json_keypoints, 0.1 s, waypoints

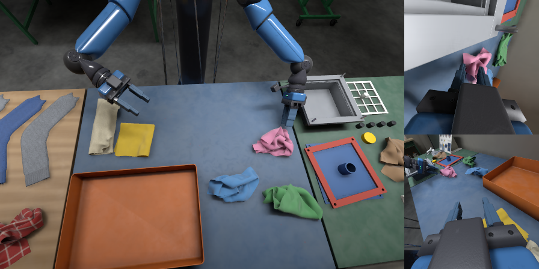R 414 -168 169, 44 82 -38, 88 -47 0, 50. L 400 400 49, 77 -7 -64, 63 -7 77, 30. Base. Camera 738 10 704, -39 5 -92, 0 100 6
{"right": {"points": [360.7, -265.4, 214.5, 382.7, -150.9, 169.3, 444.5, -184.2, 169.6]}, "left": {"points": [307.5, 407.6, 125.9, 415.4, 398.0, 68.6, 383.9, 401.5, 30.2]}, "base": [0.0, 0.0, 0.000]}

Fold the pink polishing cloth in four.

{"right": {"points": [360.6, -265.6, 214.1, 382.5, -151.1, 168.9, 444.4, -184.4, 169.3]}, "left": {"points": [303.6, 406.7, 119.7, 413.2, 398.3, 65.4, 382.6, 400.7, 26.2]}, "base": [0.2, 0.0, 0.000]}
